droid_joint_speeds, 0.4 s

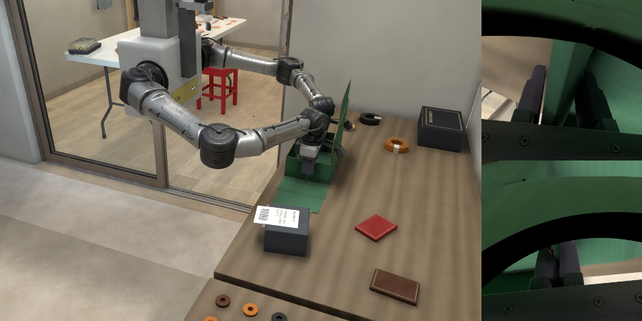R joints 76 25 -78 81 76 -94 52, 602 -122 46, 1 0 -100, 2 -100 0, 3. L joints 82 18 -91 77 74 -103 61, 590 112 36, -1 34 -94, 2 -94 -34, 34. Torso joints 242. Base. Camera 802 -1311 739, -30 82 -49, 93 36 3

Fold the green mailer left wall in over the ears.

[0.00, 0.00, 0.00, 0.00, 0.00, 0.00, 0.00, 1.00, 0.00, 0.00, 0.00, 0.00, 0.00, 0.00, 0.00, 0.70, 0.001, 0.000, 0.000, 0.000]
